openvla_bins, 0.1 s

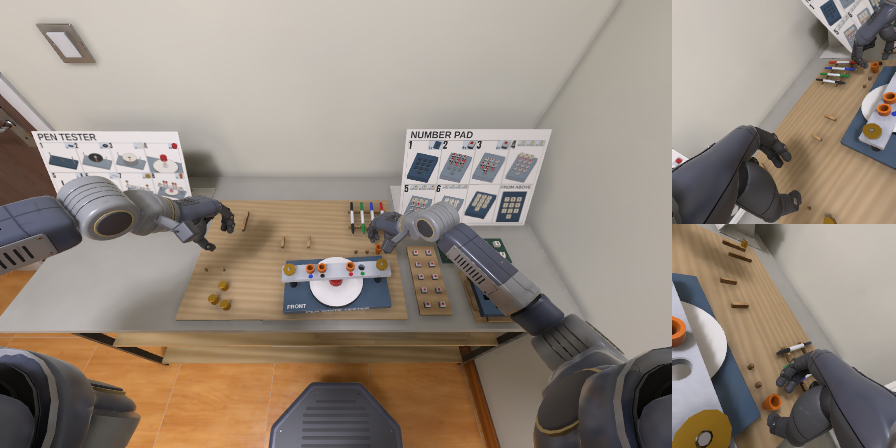R 129 57 739, 0 62 78, -57 -64 51, 34, tips 15 22 124, 24 71 126, 6 71 125, -10 40 66, -22 39 59. L -262 28 570, 0 62 79, -38 73 -57, 38, tips 15 -20 125, 24 -74 125, 6 -73 125, -10 -40 66, -21 -39 59. Base. Head 0 52. Camera 676, 0 -62 -79

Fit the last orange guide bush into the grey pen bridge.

128 130 131 128 128 128 91 128 128 128 128 128 128 128 128 128 128 128 128 128 128 128 128 128 128 128 128 128 103 128 128 128 128 128 128 128 128 128 128 128 128 128 128 128 128 128 128 128 128
